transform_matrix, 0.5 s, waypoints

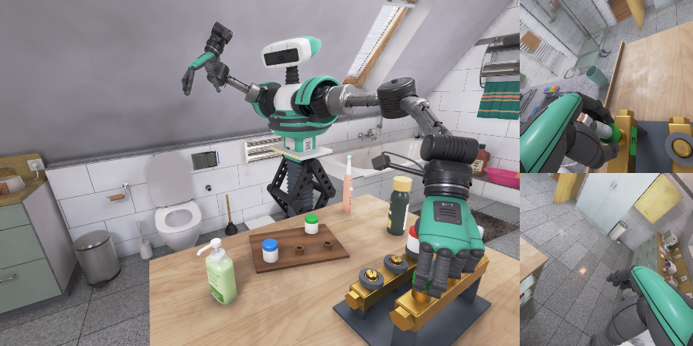R 429 32 1396, 0 0 -100, 100 0 0, 96, tips 15 -12 123, 21 106 124, 4 106 125, -13 107 122, -28 104 102. L 304 807 1075, 0 0 -100, -82 -57 0, 26, tips 15 -26 124, 24 -67 125, 6 -68 125, -10 -42 57, -22 -41 52. Base. Camera 678 972 1393, -41 -85 -34, -89 46 -7
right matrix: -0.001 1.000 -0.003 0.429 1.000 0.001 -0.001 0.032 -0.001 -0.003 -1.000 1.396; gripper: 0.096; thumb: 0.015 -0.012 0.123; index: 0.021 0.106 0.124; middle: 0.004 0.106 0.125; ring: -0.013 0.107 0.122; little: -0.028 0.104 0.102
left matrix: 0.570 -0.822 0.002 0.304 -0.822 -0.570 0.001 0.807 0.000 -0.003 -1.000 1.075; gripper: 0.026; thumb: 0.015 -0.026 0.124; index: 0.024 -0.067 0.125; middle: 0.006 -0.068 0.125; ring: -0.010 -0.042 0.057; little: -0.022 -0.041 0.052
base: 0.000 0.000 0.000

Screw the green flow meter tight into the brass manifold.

right matrix: -0.001 1.000 -0.002 0.429 1.000 0.001 -0.001 0.032 -0.001 -0.002 -1.000 1.396
left matrix: 0.363 -0.932 0.012 0.304 -0.932 -0.363 -0.002 0.807 0.006 -0.010 -1.000 1.075; gripper: 0.033; thumb: 0.015 -0.023 0.124; index: 0.024 -0.071 0.125; middle: 0.006 -0.070 0.125; little: -0.021 -0.041 0.052
